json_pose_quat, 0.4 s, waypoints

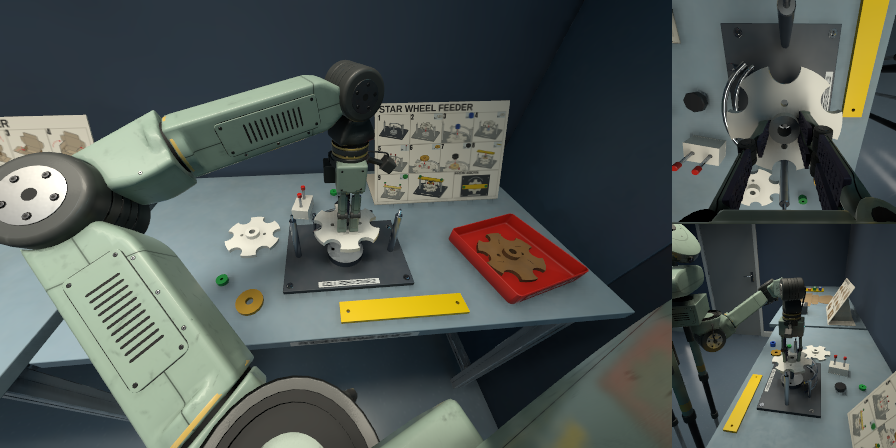R 555 -213 133, 0 1 -100, -94 35 0, 36. Base. Head -25 43. Camera 231 -35 462, 66 -31 -69, -43 -90 0
{"arm": {"position": [0.555, -0.213, 0.133], "rotation": [0.003, -0.570, 0.822, 0.001], "gripper": 0.036}, "base": [0.000, 0.000, 0.000], "head": [-0.440, 0.758]}

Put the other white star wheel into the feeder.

{"arm": {"position": [0.555, -0.213, 0.126], "rotation": [-0.001, -0.566, 0.824, -0.002], "gripper": 0.000}, "base": [0.000, 0.000, 0.001]}
